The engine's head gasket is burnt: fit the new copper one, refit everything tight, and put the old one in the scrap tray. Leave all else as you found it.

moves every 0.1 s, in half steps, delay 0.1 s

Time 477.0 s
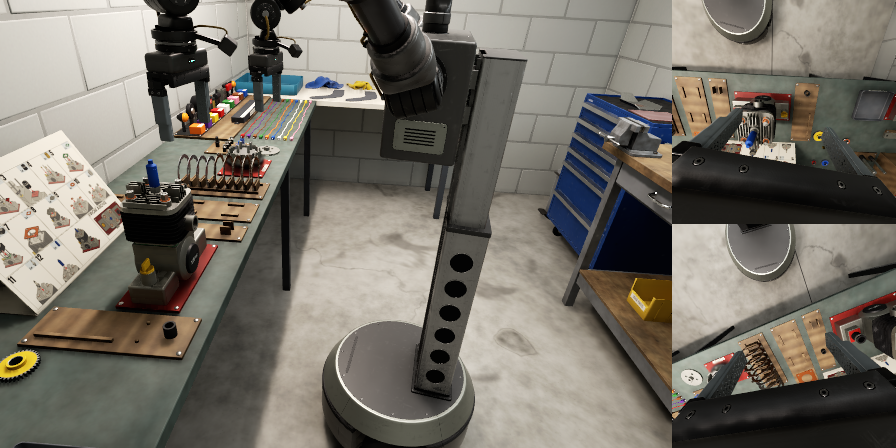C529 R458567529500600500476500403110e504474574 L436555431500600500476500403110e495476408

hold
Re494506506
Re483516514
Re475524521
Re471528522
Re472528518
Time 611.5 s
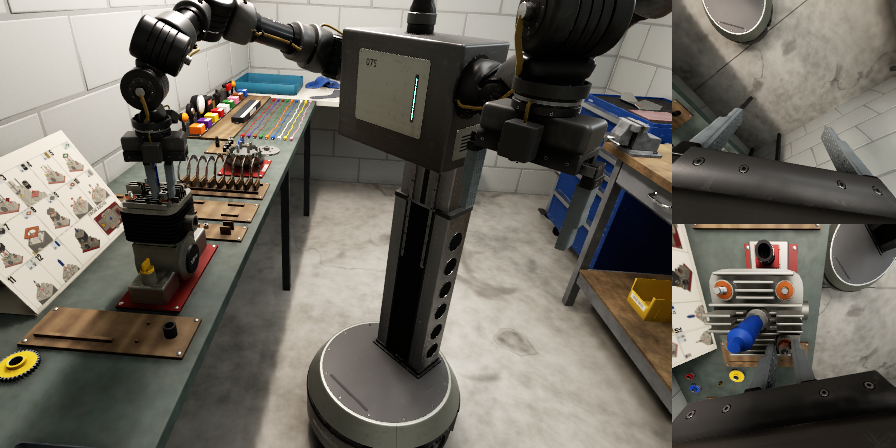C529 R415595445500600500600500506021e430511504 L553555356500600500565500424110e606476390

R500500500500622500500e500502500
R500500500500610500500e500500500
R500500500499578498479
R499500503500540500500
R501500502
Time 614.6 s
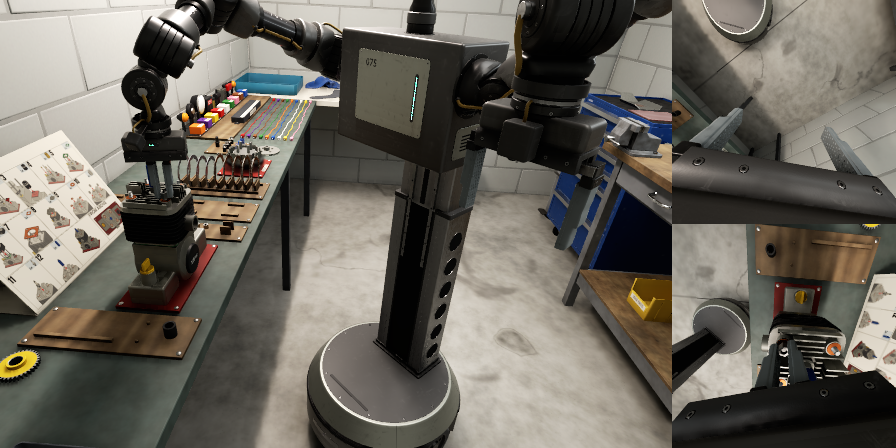C529 R415595445500600500406500465012e432506503 L553555356500600500565500424110e606476390

R500498500500372500500
R500498500500398500500
R500498500500444500500e503494501
R500498500500482500500
hold
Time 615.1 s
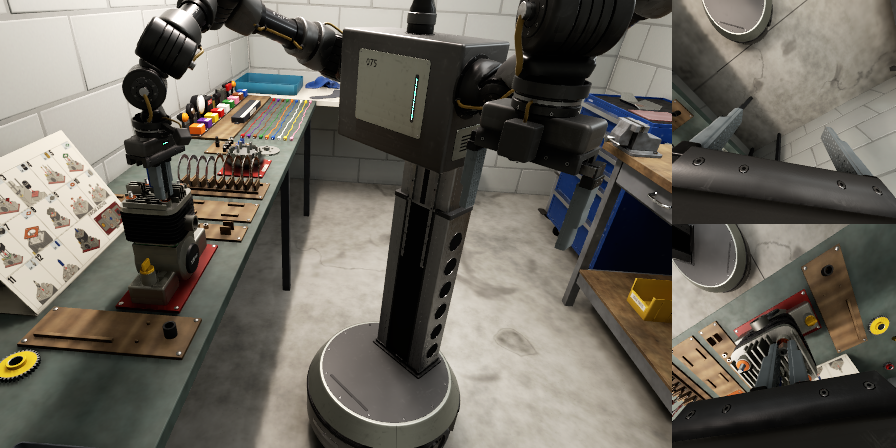C529 R415595445499600500468500405012e433504503 L553555356500600500565500424110e606476390

hold
R500498500500500500510
R500498500500500500509
hold
hold
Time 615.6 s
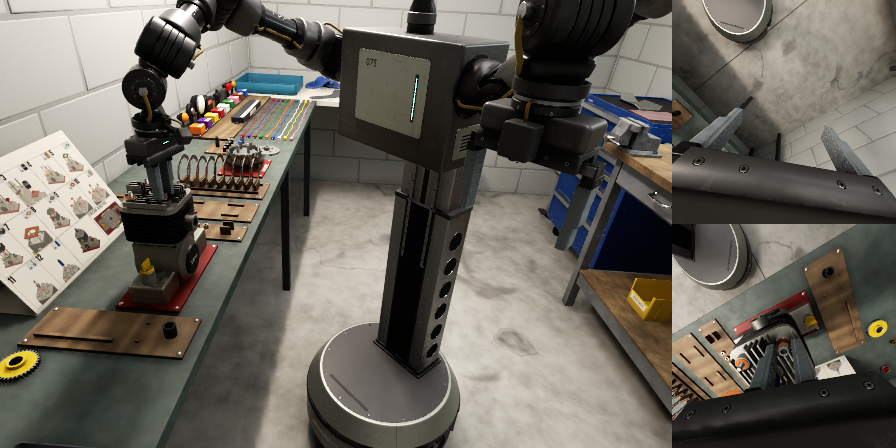C529 R415595445500600500469500405021e433505503 L553555356500600500565500424110e606476390

R501500502500508500500
R501502502500550500500
R500502500500596500500
R500502500500626500500
R498500501500630500500
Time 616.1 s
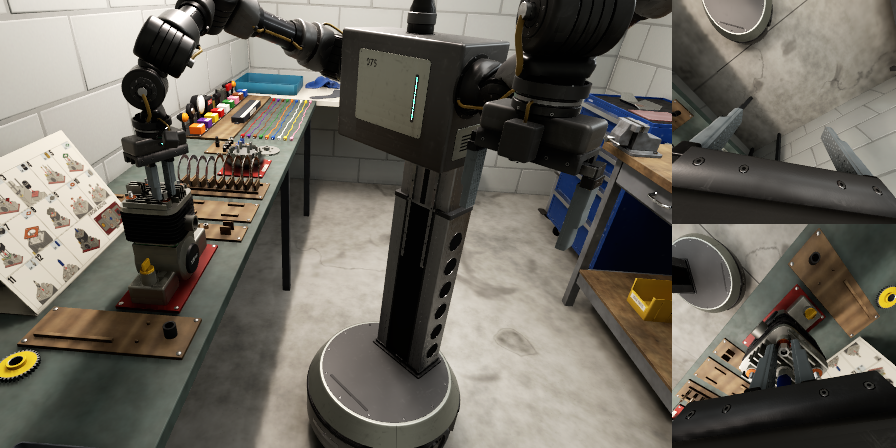C529 R415595445500600500433500426021e432507503 L553555356500600500565500424110e606476390

R501500502500630500500e490518503
R501500502500632500500e495508504
R501500502500630500500e498504501
R500500500500630500500e500500500
R499500498500632500500e500500500
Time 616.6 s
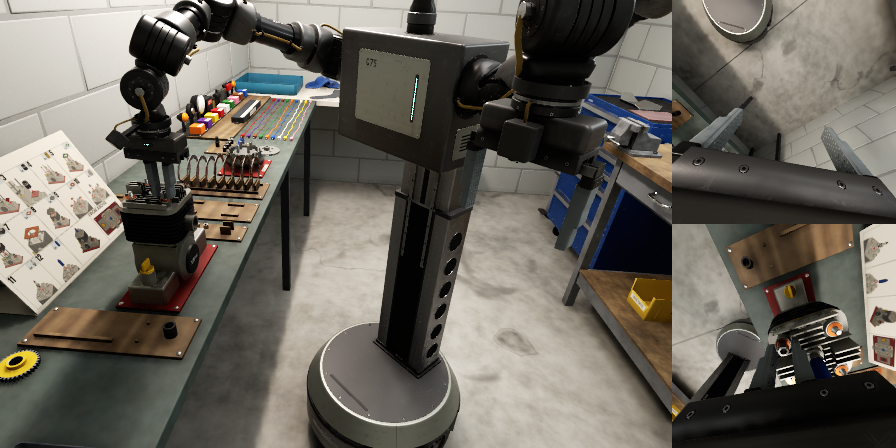C529 R415595445500600500404500528021e430511504 L553555356500600500565500424110e606476390

R500500500500632500500e500498500
R500500500500630500500e500500500
R500498500500630500500e500500500
R500498500500630500500e500500500
R501500502500630500500e499502498
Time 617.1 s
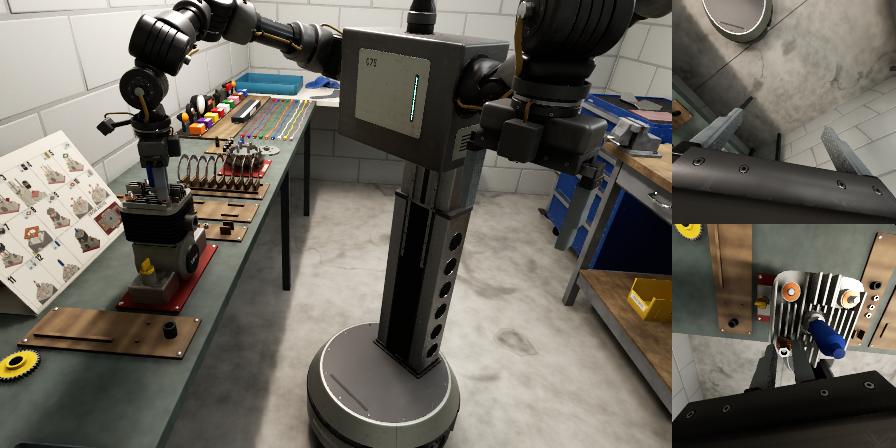C529 R415595445500600500484500599021e430511504 L553555356500600500565500424110e606476390

R501500502500632500500e500498500
R500500500500632500500e500500500
R500500500500632500500e500500500
R500500500500632500500e499504498
R500500500500632500500e502498499
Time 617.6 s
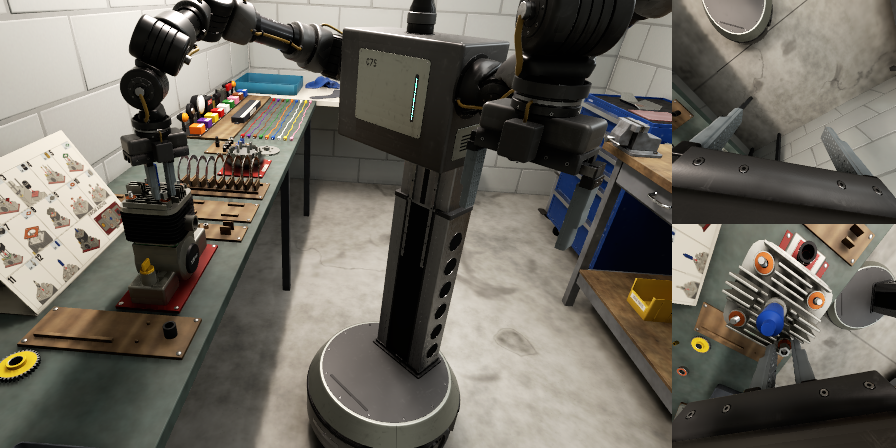C529 R415595445500600500582500558021e430511504 L553555356500600500565500424110e606476390

R500500500500630500500e502496499
R501500502500630500500e500500500
R501498502500628500500e499502498
R501500502499616498500
R500500500499598498479e500498500
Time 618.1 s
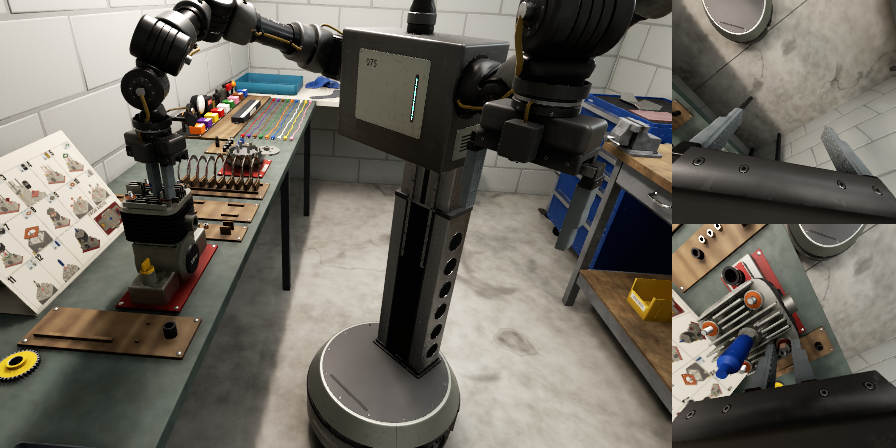C529 R415595445500600500588500453021e430511504 L553555356500600500565500424110e606476390

R498502501500558500500
R500498500
R502498499500504500500
R501498502
hold
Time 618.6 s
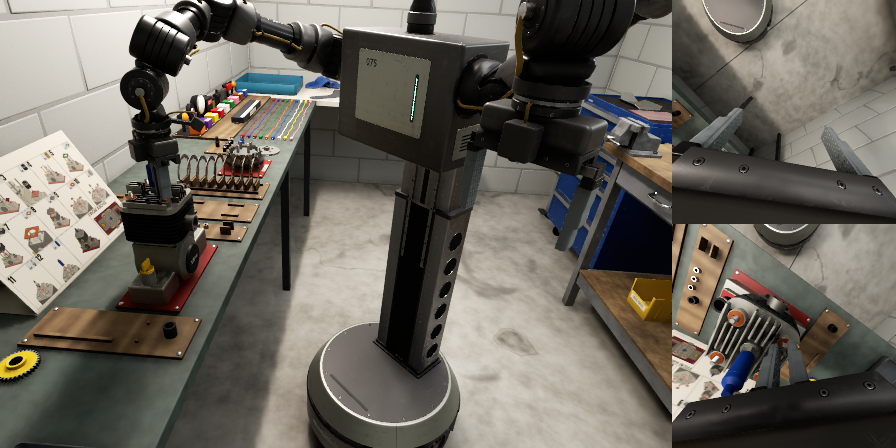C529 R415595445500600500567500425012e430511504 L553556356500600500565500424110e606476390

R501498502500492500500
R501498502500454500500
R501498502500410500500
R501498502500384500500e514472498
R501498502500378500500
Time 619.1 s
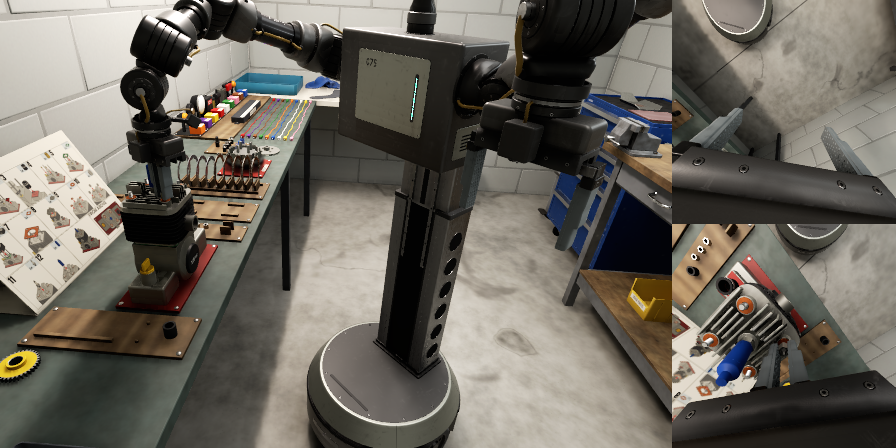C529 R415595445500600500590500457012e430509504 L553555356500600500565500424110e606476390

R501498502500376500500e508486498
R501498502500376500500e500498500
R499498503500378500500e498502501
R499498503500378500500e500500500
R499498503500378500500e500500500
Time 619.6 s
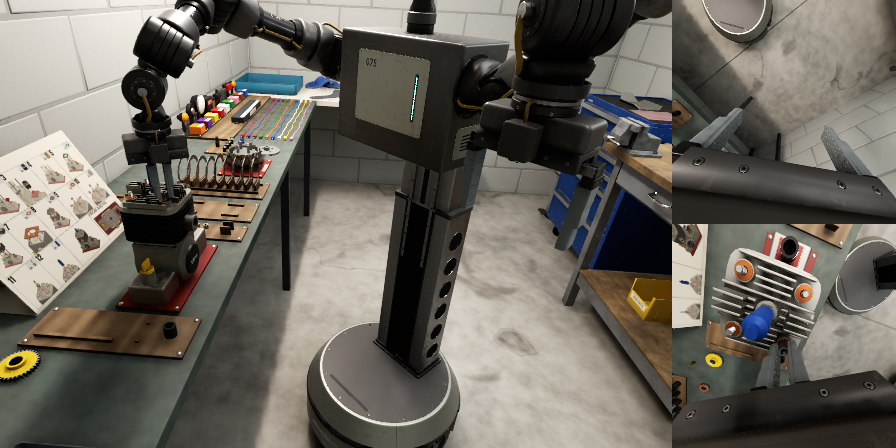C529 R416595445500600500582500557012e432506504 L553555356500600500565500424110e606476390

R499498503500378500500e500498500
R498498501500376500500e500500500
R498498501500378500500e500502500
R498498501500378500500
R498498501500378500500e503496501
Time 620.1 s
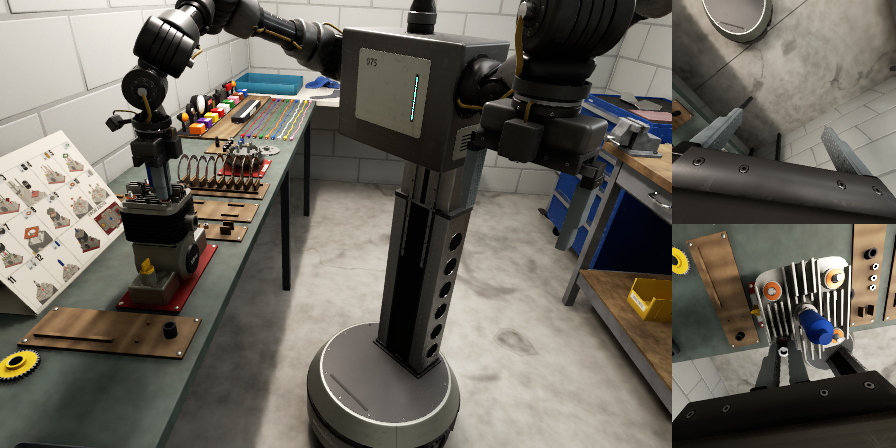C529 R416595445500600500492500600012e432507503 L553555356500600500565500424110e606476390

R498498501500378500500e500500500
R498498501500376500500
R498498501500378500500e502496499
R498496501500378500500e500500500
R498494501500376500500e497502503
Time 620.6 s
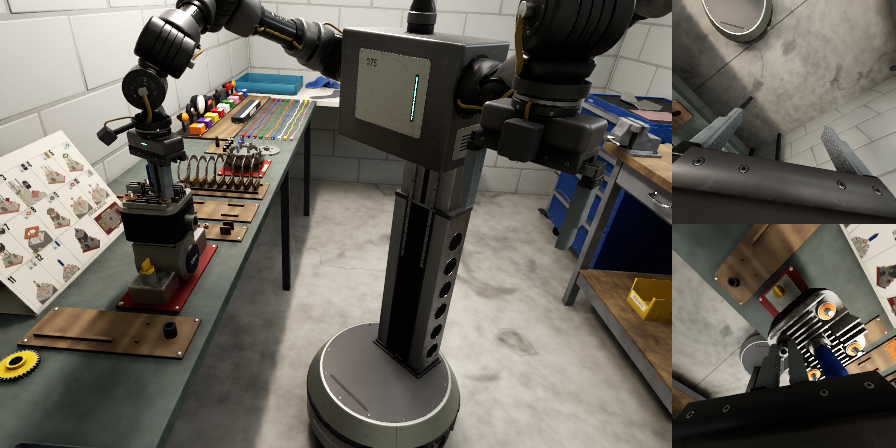C529 R416595445500600500410500544012e432505503 L553555356500600500565500424110e606476390

R500494500500376500500e501498502
R500492500500376500500e503496501
R500492500500384500500e501498502
R500492500498424501500e499498503
R500492500500468500500
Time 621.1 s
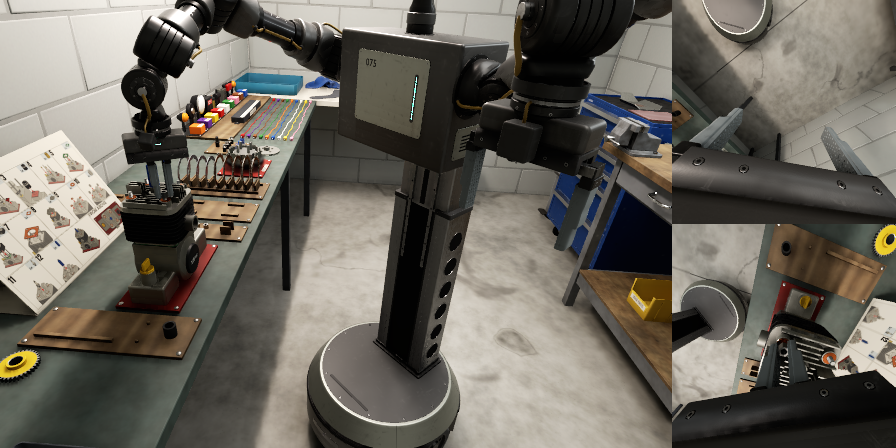C529 R415594445500600500415500447012e432506503 L553555356500600500565500424110e606476390

hold
hold
hold
hold
R501484502
